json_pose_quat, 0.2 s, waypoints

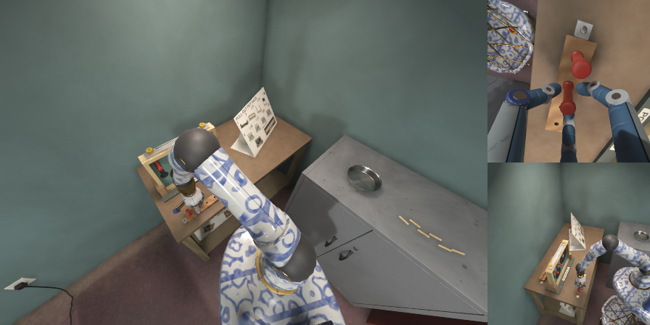R 403 286 54, 0 0 -100, 97 22 0, 26, tips 0 -21 147, 18 10 147, -19 11 147. Base. Camera 14 134 835, 61 -14 -78, -22 -97 0
{"arm": {"position": [0.403, 0.286, 0.054], "rotation": [0.001, 0.624, 0.782, -0.001], "gripper": 0.026, "thumb": [0.000, -0.021, 0.147], "index": [0.018, 0.010, 0.147], "middle": [-0.019, 0.011, 0.147]}, "base": [0.000, 0.000, 0.000]}

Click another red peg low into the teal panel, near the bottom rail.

{"arm": {"position": [0.403, 0.286, 0.049], "rotation": [0.001, 0.623, 0.782, 0.001], "gripper": 0.027, "middle": [-0.018, 0.011, 0.147]}}
